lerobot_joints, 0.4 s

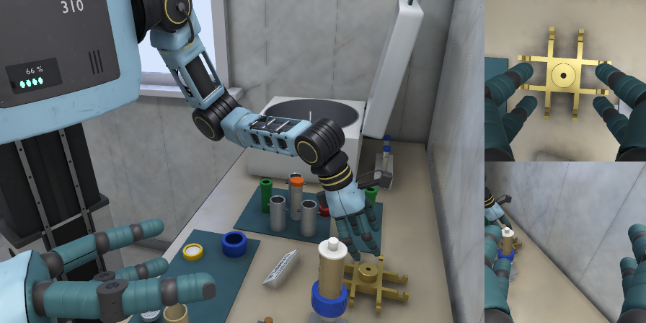R joints 60 71 -77 108 -5 30 149, 518 -132 401, 40 91 -10, 89 -36 29, 112, tips 19 -66 131, 19 66 131, -19 66 131, -19 -66 131. L joints -2 23 -5 105 9 -79 126, 480 338 120, 39 18 -90, 42 -91 0, 56, tips 19 35 131, 19 -37 132, -19 -37 132, -19 37 132. Torso joints 836. Base. Camera 707 -251 602, -60 66 -45, 75 66 -5
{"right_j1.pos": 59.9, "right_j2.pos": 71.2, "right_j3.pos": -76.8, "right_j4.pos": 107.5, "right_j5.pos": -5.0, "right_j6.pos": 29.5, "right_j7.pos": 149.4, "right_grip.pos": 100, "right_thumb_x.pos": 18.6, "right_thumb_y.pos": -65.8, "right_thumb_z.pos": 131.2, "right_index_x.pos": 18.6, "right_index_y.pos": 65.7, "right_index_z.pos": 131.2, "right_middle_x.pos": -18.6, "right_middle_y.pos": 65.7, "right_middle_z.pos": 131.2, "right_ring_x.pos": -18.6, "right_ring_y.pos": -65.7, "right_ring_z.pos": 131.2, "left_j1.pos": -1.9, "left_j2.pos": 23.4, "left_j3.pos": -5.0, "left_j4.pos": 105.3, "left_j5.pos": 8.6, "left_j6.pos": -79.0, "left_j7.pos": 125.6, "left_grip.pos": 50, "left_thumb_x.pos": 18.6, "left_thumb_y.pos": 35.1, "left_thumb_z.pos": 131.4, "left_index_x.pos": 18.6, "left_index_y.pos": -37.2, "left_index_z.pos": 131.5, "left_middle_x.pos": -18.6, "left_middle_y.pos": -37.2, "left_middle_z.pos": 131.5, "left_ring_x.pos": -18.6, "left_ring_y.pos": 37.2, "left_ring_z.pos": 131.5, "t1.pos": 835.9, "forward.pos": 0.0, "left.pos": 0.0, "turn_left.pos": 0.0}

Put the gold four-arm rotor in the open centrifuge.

{"right_j1.pos": 59.9, "right_j2.pos": 71.2, "right_j3.pos": -76.7, "right_j4.pos": 107.5, "right_j5.pos": -5.0, "right_j6.pos": 29.6, "right_j7.pos": 149.4, "right_grip.pos": 100, "right_thumb_x.pos": 18.6, "right_thumb_y.pos": -65.8, "right_thumb_z.pos": 131.2, "right_index_x.pos": 18.6, "right_index_y.pos": 65.7, "right_index_z.pos": 131.2, "right_middle_x.pos": -18.6, "right_middle_y.pos": 65.7, "right_middle_z.pos": 131.2, "right_ring_x.pos": -18.6, "right_ring_y.pos": -65.7, "right_ring_z.pos": 131.2, "left_j1.pos": -2.6, "left_j2.pos": 22.7, "left_j3.pos": -5.4, "left_j4.pos": 102.8, "left_j5.pos": 7.8, "left_j6.pos": -75.5, "left_j7.pos": 125.5, "left_grip.pos": 31, "left_thumb_x.pos": 18.6, "left_thumb_y.pos": 27.2, "left_thumb_z.pos": 130.3, "left_index_x.pos": 18.6, "left_index_y.pos": -25.8, "left_index_z.pos": 130.0, "left_middle_x.pos": -18.6, "left_middle_y.pos": -25.7, "left_middle_z.pos": 130.0, "left_ring_x.pos": -18.6, "left_ring_y.pos": 25.8, "left_ring_z.pos": 130.0, "t1.pos": 836.0, "forward.pos": 0.0, "left.pos": 0.0, "turn_left.pos": 0.0}
